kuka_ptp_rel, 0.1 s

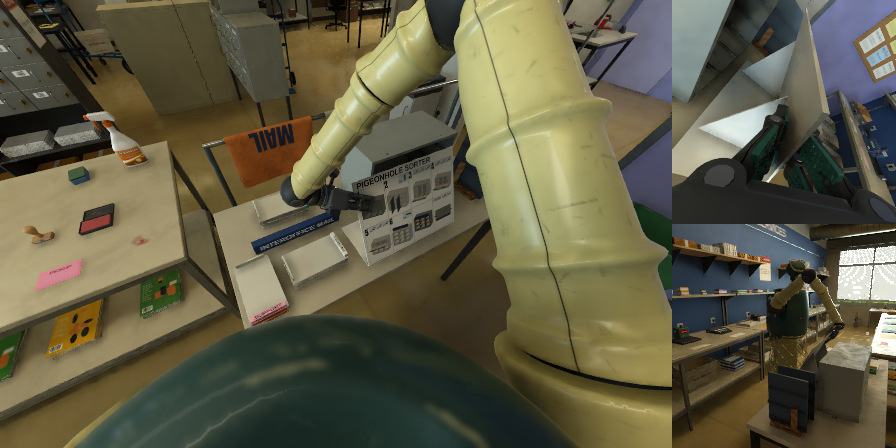R joints 124 -11 41 109 -81 -96 133, 635 -19 242, 33 -85 -42, -69 -52 50, 3. Torso joints 762. Base. Head 8 51. Camera 126 10 765, 62 8 -78, 14 -99 0

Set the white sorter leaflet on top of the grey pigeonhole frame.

PTP_REL {A1 0.70, A2 0.23, A3 0.19, A4 0.39, A5 0.24, A6 0.01, A7 -0.26}
GRIP(0.0)
